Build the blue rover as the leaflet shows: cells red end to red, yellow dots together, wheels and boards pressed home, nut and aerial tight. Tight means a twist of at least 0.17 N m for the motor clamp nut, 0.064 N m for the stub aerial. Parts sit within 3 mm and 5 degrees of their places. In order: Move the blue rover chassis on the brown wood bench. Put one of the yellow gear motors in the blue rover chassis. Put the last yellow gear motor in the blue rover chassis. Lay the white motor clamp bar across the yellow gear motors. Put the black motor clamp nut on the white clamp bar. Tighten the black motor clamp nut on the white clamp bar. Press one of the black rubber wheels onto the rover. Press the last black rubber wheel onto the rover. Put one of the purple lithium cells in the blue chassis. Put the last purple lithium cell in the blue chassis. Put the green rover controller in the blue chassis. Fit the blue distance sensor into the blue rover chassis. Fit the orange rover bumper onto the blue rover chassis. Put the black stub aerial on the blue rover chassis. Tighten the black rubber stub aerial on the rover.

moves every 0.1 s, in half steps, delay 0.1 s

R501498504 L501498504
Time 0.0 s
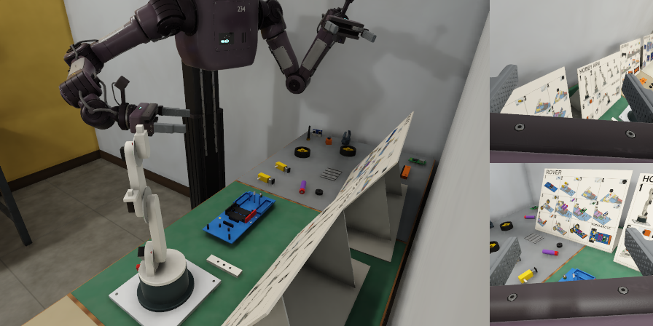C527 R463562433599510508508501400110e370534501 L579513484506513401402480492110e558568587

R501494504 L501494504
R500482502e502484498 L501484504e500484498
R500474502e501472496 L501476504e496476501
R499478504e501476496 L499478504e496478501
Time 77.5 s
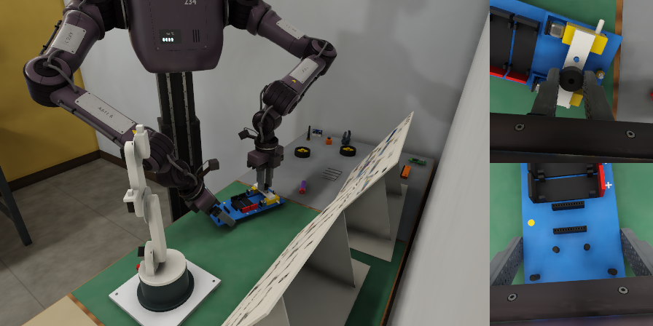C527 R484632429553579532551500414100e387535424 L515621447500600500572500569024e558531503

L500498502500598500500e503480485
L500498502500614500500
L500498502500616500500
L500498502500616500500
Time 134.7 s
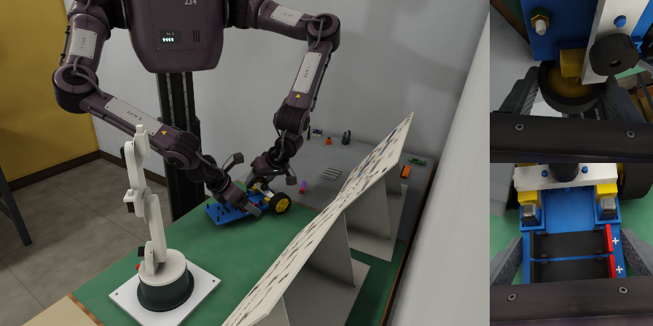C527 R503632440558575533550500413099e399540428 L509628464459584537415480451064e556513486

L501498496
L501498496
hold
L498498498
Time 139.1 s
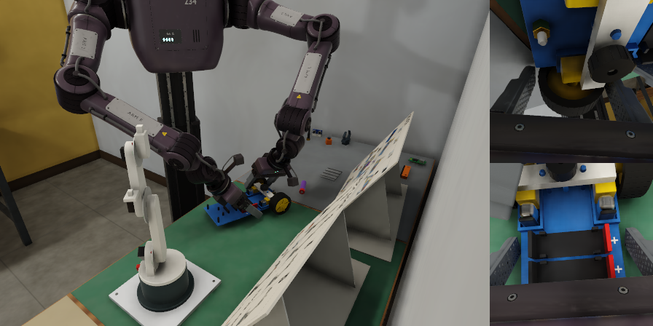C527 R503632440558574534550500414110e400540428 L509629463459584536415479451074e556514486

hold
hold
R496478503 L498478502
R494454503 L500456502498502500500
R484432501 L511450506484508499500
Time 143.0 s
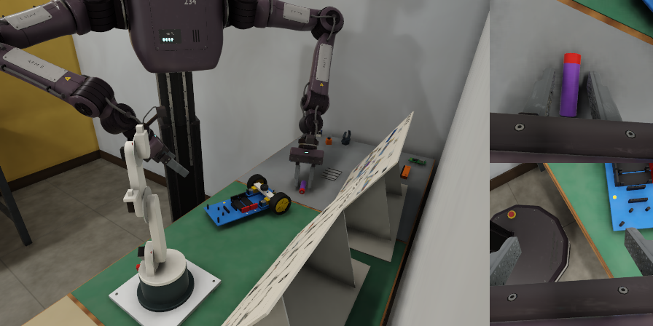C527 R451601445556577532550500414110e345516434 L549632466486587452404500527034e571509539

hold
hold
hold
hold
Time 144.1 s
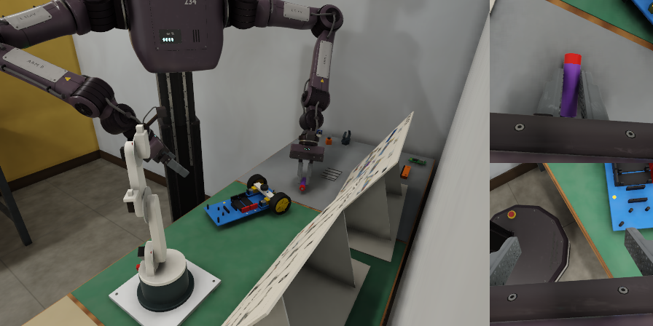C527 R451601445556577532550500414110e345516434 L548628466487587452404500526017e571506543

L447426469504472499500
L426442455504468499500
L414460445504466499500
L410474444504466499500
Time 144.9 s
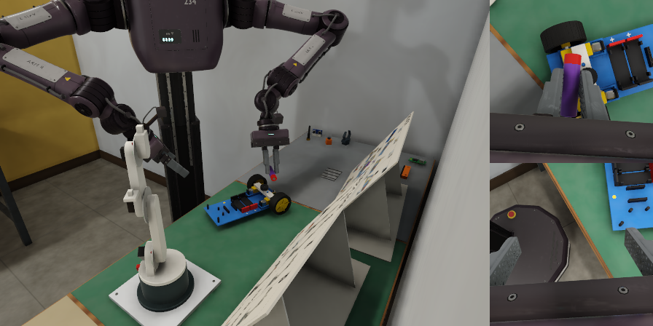C527 R451601445556577532550500414110e345516434 L518609447509589455402501481017e570513518

L417528451495464497500
L427540459495466497500
L451542477496474499500
L476536492496484501500
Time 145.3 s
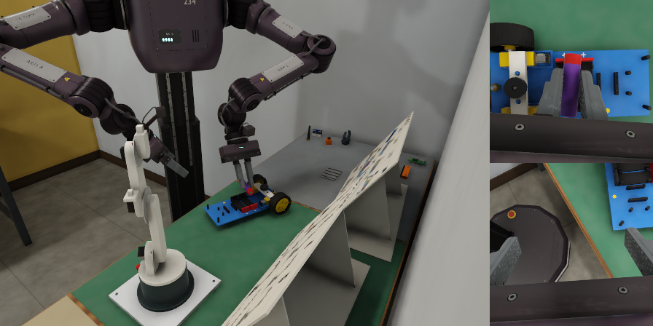C527 R451601445556577532550500414110e345516434 L500615435523587457410502456017e553530493

L494522501498492500500
hold
hold
hold
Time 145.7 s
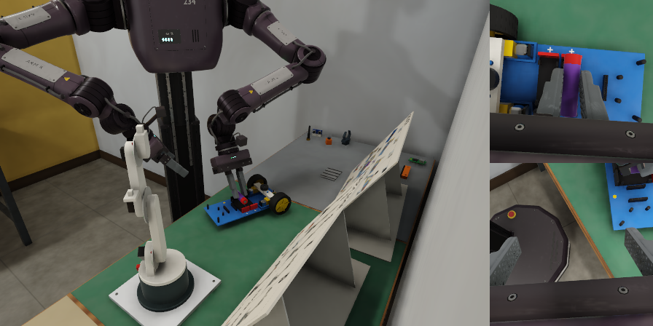C527 R451601445556577532550500414110e345516434 L497621434526587457414501449017e548535490

hold
hold
hold
L502498502
hold
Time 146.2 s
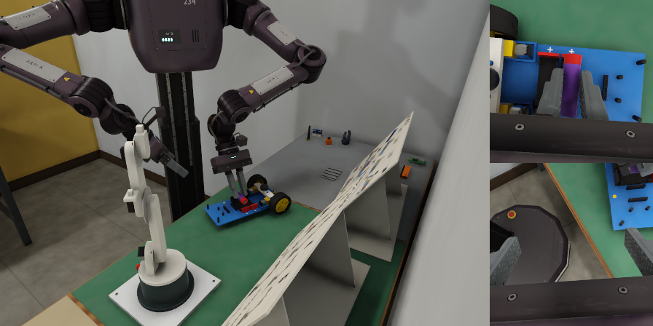C527 R451601445556577532550500414110e345516434 L497621434526587457414501449017e548535490

hold
hold
L502502502491500496500
L502506502484500491500
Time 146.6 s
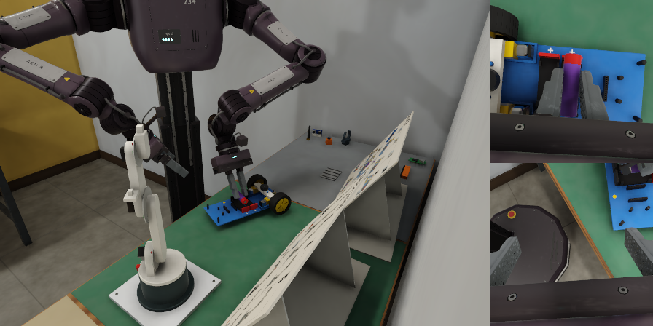C527 R451601445556577532550500414110e345516434 L497621433526586457414501449017e548535490

L502508502489500494500
L500508502496500499500
L497504505
L496500509
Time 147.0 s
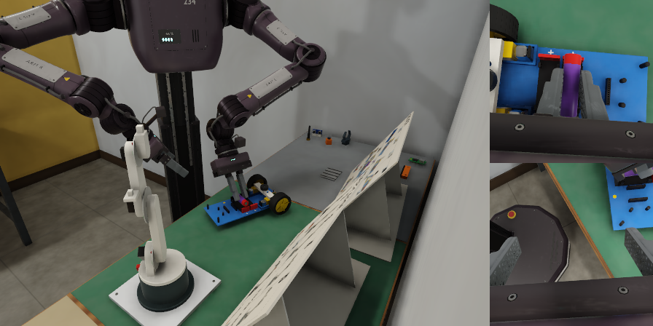C527 R451601445556577532550500414110e345516434 L497623433530582451414501449017e548534489

L498502509
L501504504505500503500
L500508502509500506500
L500512502512500508500
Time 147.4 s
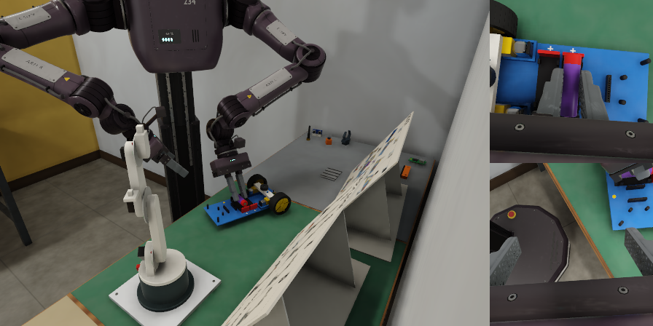C527 R451601445556577532550500414110e345516434 L497624434528584453414501449017e548534489

L500512502509500504500
L501512504
L503514504
L503516504
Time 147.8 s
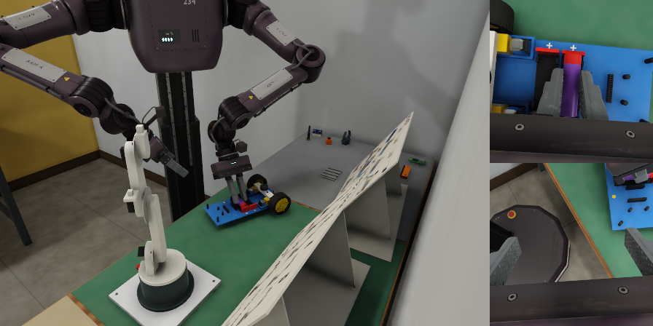C527 R451601445556577532550500414110e345516434 L497626434526586457414501449017e548535490

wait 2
L502504502
L502500502500500500510
L502498502500500500505
hold
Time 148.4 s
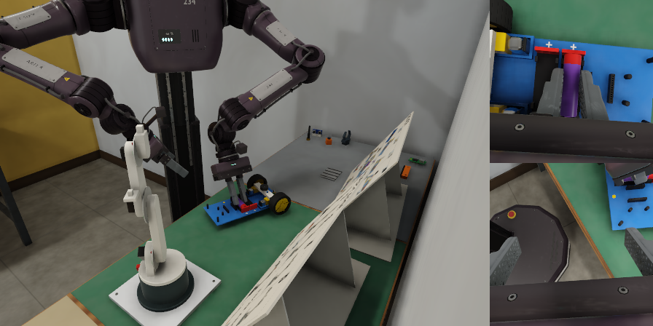C527 R451601445556577532550500414110e345516434 L497627434526586457414501449017e548535489

hold
hold
hold
hold
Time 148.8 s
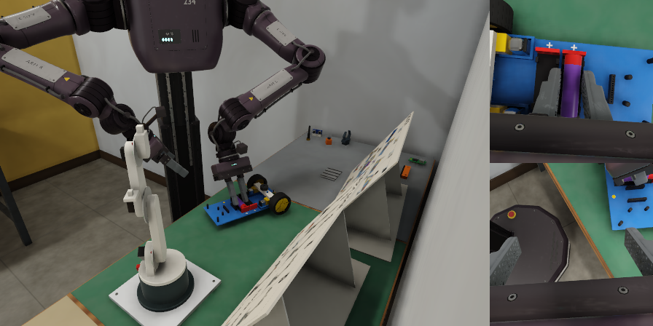C527 R451601445556577532550500414110e345516434 L497627434526587457414501449022e548535489

hold
L500478502
L505456505500502500500
L526444519504508501500
L553444535508514500512
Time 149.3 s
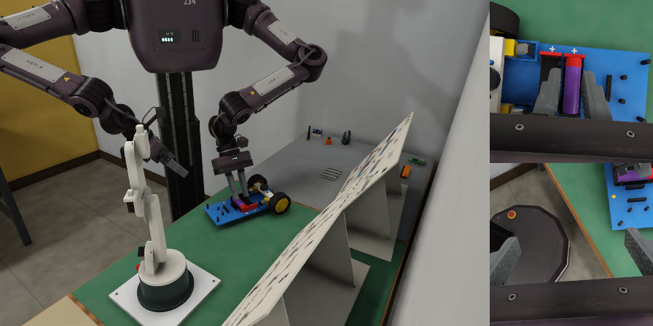C527 R451601445556577532550500414110e345516434 L498621435525587457413501451022e549534491

L577458550508516500500
L591474560508516500500
L596480563508516500500
L596482563508516500500e550430611
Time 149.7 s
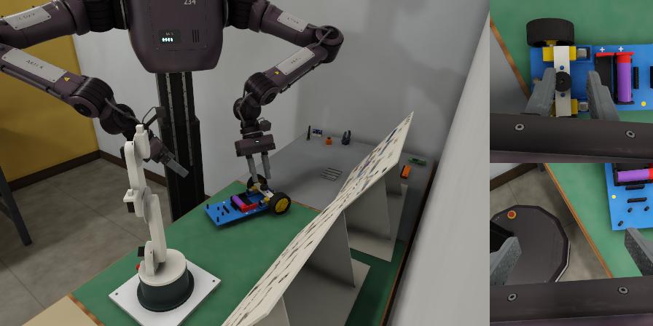C527 R451601445556577532550500414110e345516434 L515612446520590460408504462034e564522505

L594484563506514501500
L594486563506514501500
L596488563506514501500
L596488563506514501500
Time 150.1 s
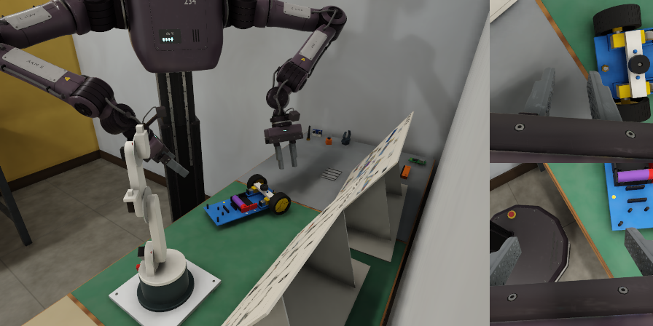C527 R451601445556577532550500414110e345516434 L537609460515592463404505472034e572508533

L596488563506514501500
L596488563504514501500
L596490563504514501500
L596490563506514501500
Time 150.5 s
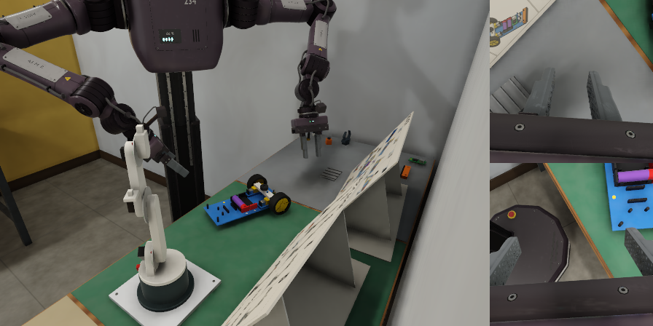C527 R451601445556577532550500414110e345516434 L558607474510593466402505483034e568499556

L596490563506514501500
L596492563504512501500e481490538
L594492563504514501500e483496530
L594492563504514501500e490500514
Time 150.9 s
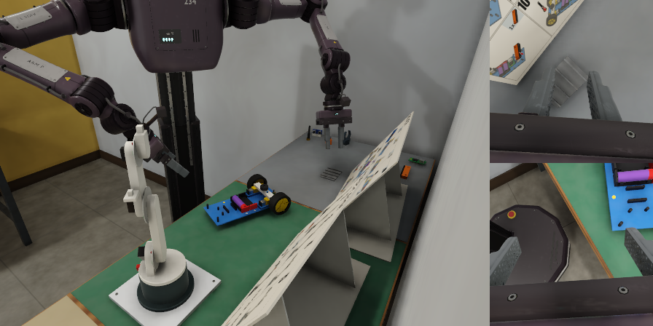C527 R451601445556577532550500414110e345516434 L580605488506595468400504494034e562495568

L596494563504514501500
L593496561504516501500
L589500560507516503500
L582502556507516503500
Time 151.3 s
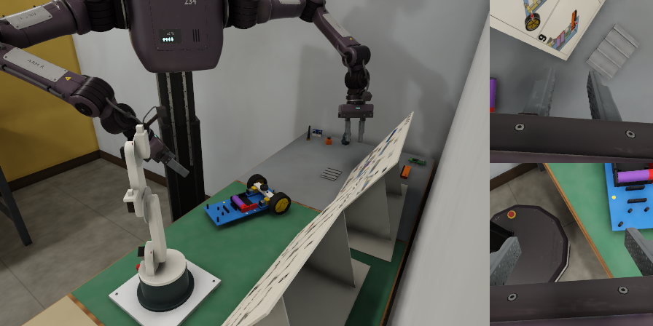C527 R451601445556577532550500414110e345516434 L601604502500596471400502506034e561494570

L561506541504516501500
L540510529502514502500
L517506515
L503500504502502500500
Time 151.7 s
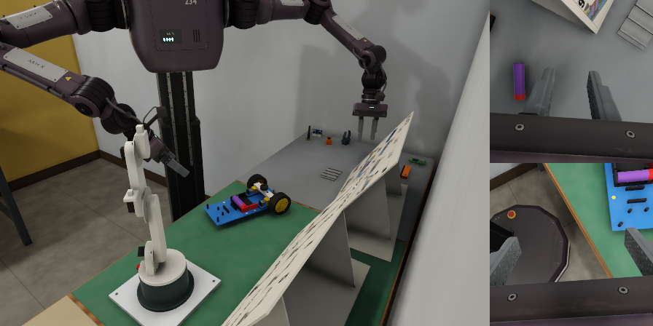C527 R451601445556577532550500414110e345516434 L614606510495596474401499517034e565496564

hold
hold
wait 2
L496498501
hold
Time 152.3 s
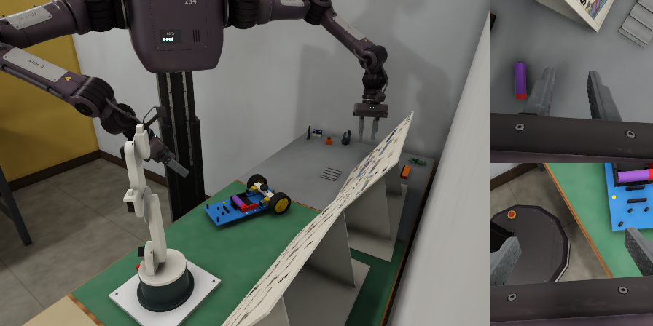C527 R451601445556577532550500414110e345516434 L614606510495597475402499517034e565496563

L496498501
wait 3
B501508500
B503522501
B505534501
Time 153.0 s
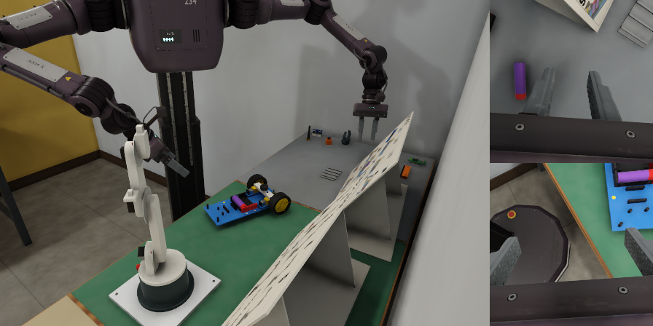C527 R452601445556576532550500414110e346516434 L614606510495597475402500517034e566496564

B506539502
B506538502
B505530501
B502516500
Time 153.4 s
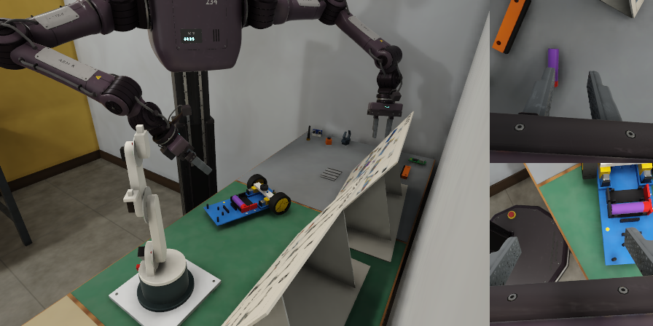C527 R470601449555577532551500414110e363516437 L631607515495597475401499517034e582496568

hold
hold
hold
hold
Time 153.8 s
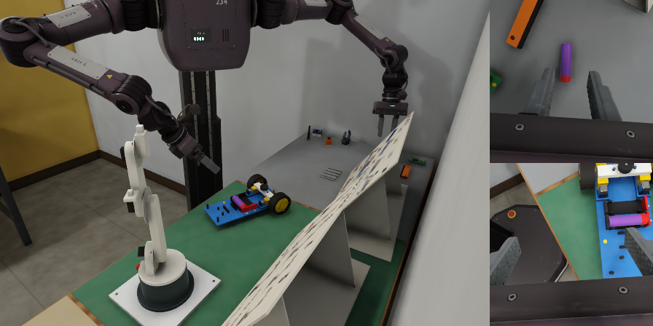C527 R472601450556577532551500414110e366515439 L634606516496597475401500517034e585495570

hold
hold
hold
hold
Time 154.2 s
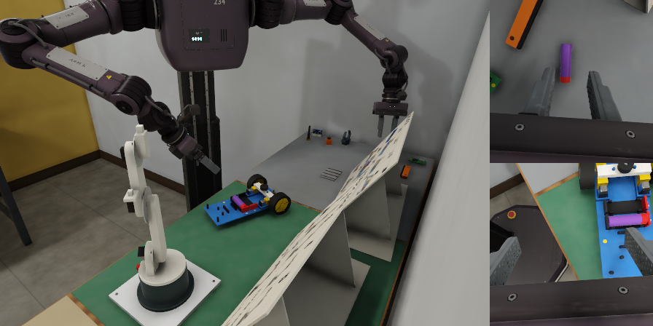C527 R473601450555577532551500414110e366516438 L635607516495597475401499517034e585496569

hold
L496500501
L501512504
L503526507
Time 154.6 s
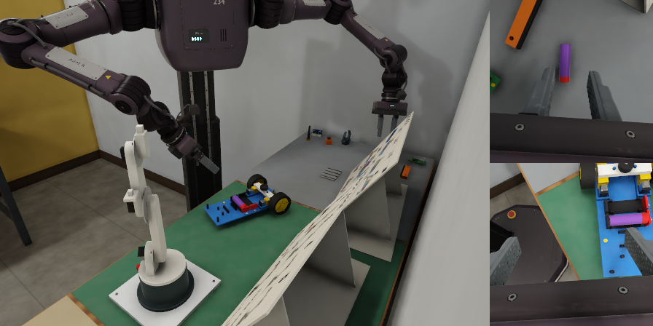C527 R472601450556577532551500414110e366516439 L634606516495597475401500517034e585496569

L504542511
L503550514
L500542510500500498500
L499528506
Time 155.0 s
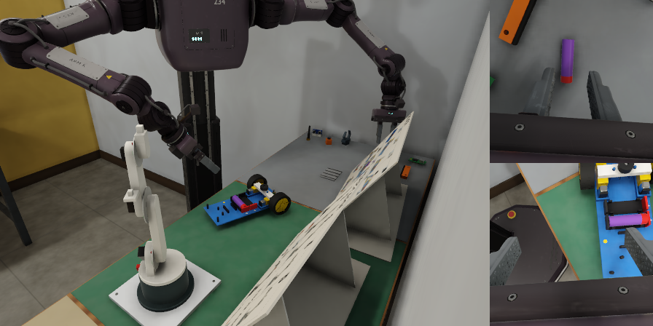C527 R472601450555577532551500414110e366516439 L635615518495597475401499517034e587498565

L499514506
hold
hold
hold
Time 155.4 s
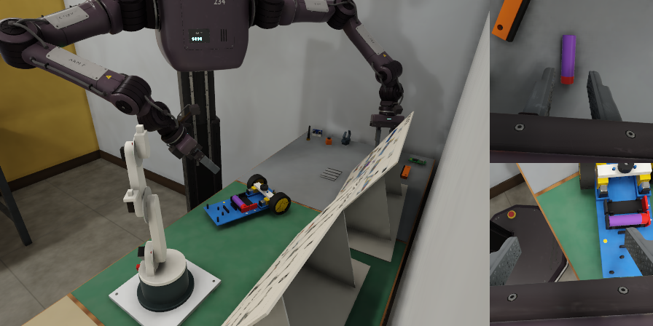C527 R472601450555577532551500414110e366516439 L635620519496597475401500517034e588500563

hold
L498516492500498500500
L499534486498494500500
L499542482
L499542484500496498500
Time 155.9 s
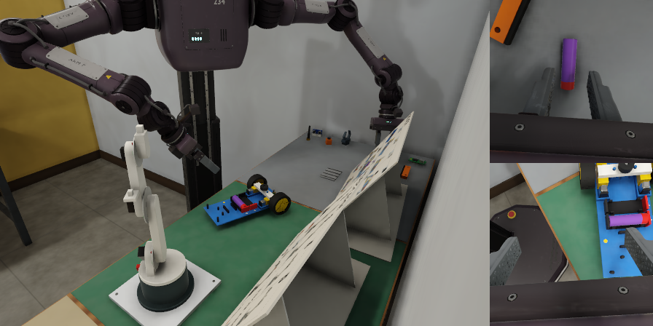C527 R472601450555577532551500414110e366516439 L635624517496597474401500515034e589502560

L498538488
L498528492
L497514496
hold
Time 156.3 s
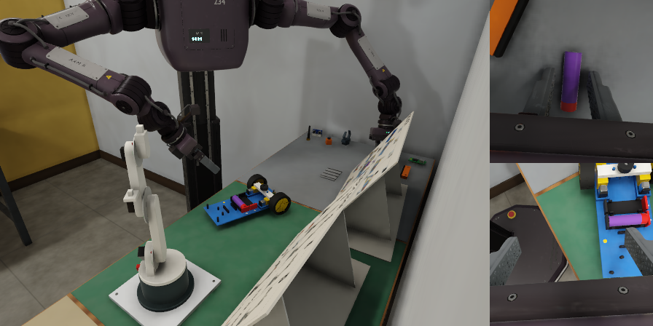C527 R472601450555577532551500414110e366516439 L636632514497597474401500513034e590507553

hold
L498498500500500500475
L498498500
hold
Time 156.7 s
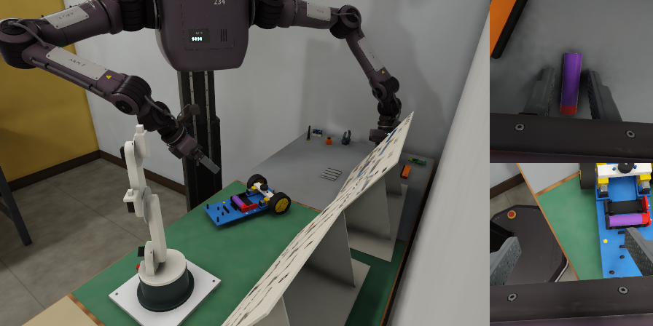C527 R472601450555577532551500414110e366516439 L636633514497597474401500513034e590507553

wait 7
L498496500
hold
hold
hold
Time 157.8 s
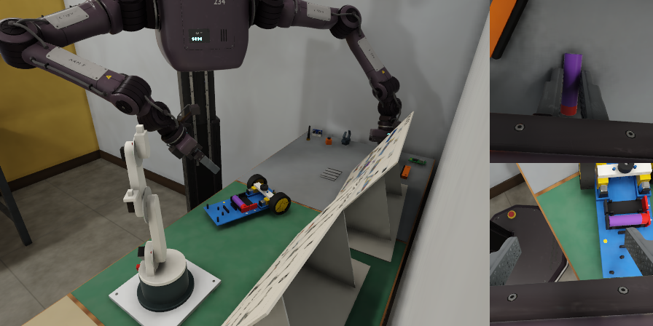C527 R472601450555577532551500414110e366516439 L636633514497597474401500513017e590507553

L498474502
L494450503500496500500
L477430508503474506500
L456424513509452513500
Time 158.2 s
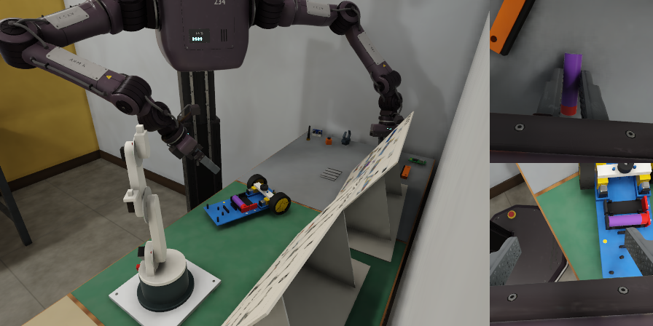C527 R473601450555577532551500414110e366516439 L635626514497597474400500509017e590504556

L436428506511440516500
L421442493512436518500
L413454480511434516500e482490536
L407462471513432516500
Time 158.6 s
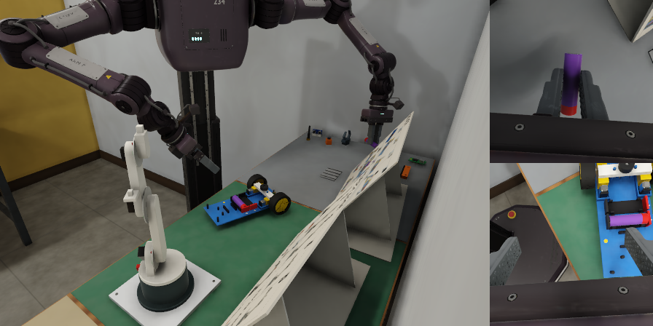C527 R472601450555577532551500414110e366516439 L620612514496598481408489463017e585495570

L402468466513432514500
L399472464512432512500
L397478461512434512500
L396480457512432510500
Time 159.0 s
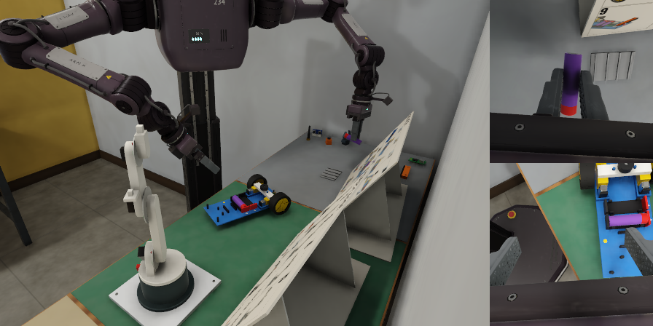C527 R472601450555577532551500414110e366516439 L599605506495599488440487421017e583494574

L395484453514432508500
L392486449514432508500
L392490449514432508500
L394492449513430506500
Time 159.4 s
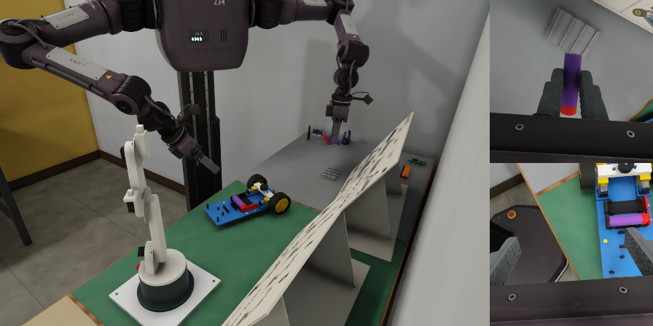C527 R472601450555577532551500414110e366516439 L576602495493600495488494401017e587497566

L392496447515430503500e529526397
L394498445515432503500e519526378
L397498442515432501500e510524372
L396502445515430501500
